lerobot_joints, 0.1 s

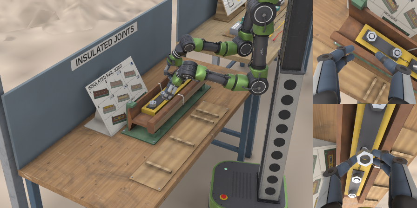R joints -28 4 103 -19 -73 -152, 500 -36 169, -2 -1 -100, -100 1 2, 31, tips 0 -24 145, 12 24 146, -12 24 146. L joints 10 -10 118 45 -82 80, 509 208 208, 51 2 -86, 12 -99 5, 49, tips 0 34 145, 12 -33 146, -12 -32 146. Torso joints 768. Base. Camera 202 2179 1415, 15 -83 -54, -98 -18 0
{"right_j1.pos": -28.0, "right_j2.pos": 3.5, "right_j3.pos": 103.3, "right_j4.pos": -18.5, "right_j5.pos": -72.6, "right_j6.pos": -151.6, "right_grip.pos": 25, "right_thumb_x.pos": 0.0, "right_thumb_y.pos": -23.9, "right_thumb_z.pos": 144.7, "right_index_x.pos": 11.5, "right_index_y.pos": 24.0, "right_index_z.pos": 146.5, "right_middle_x.pos": -11.5, "right_middle_y.pos": 24.2, "right_middle_z.pos": 146.2, "left_j1.pos": 10.0, "left_j2.pos": -9.8, "left_j3.pos": 117.7, "left_j4.pos": 44.7, "left_j5.pos": -82.0, "left_j6.pos": 80.2, "left_grip.pos": 39, "left_thumb_x.pos": 0.0, "left_thumb_y.pos": 33.7, "left_thumb_z.pos": 144.9, "left_index_x.pos": 11.5, "left_index_y.pos": -32.8, "left_index_z.pos": 146.1, "left_middle_x.pos": -11.5, "left_middle_y.pos": -32.5, "left_middle_z.pos": 146.4, "t1.pos": 768.2, "forward.pos": 0.0, "left.pos": 0.0, "turn_left.pos": 0.0}

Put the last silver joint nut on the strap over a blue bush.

{"right_j1.pos": -27.8, "right_j2.pos": 3.5, "right_j3.pos": 102.4, "right_j4.pos": -18.5, "right_j5.pos": -71.6, "right_j6.pos": -151.5, "right_grip.pos": 13, "right_thumb_x.pos": 0.0, "right_thumb_y.pos": -12.7, "right_thumb_z.pos": 141.6, "right_index_x.pos": 11.5, "right_index_y.pos": 13.8, "right_index_z.pos": 144.0, "right_middle_x.pos": -11.5, "right_middle_y.pos": 15.3, "right_middle_z.pos": 144.0, "left_j1.pos": 10.0, "left_j2.pos": -9.8, "left_j3.pos": 117.7, "left_j4.pos": 44.7, "left_j5.pos": -82.0, "left_j6.pos": 80.3, "left_grip.pos": 39, "left_thumb_x.pos": 0.0, "left_thumb_y.pos": 34.0, "left_thumb_z.pos": 144.9, "left_index_x.pos": 11.5, "left_index_y.pos": -32.9, "left_index_z.pos": 146.0, "left_middle_x.pos": -11.5, "left_middle_y.pos": -32.5, "left_middle_z.pos": 146.3, "t1.pos": 768.2, "forward.pos": -0.1, "left.pos": 0.1, "turn_left.pos": 0.0}
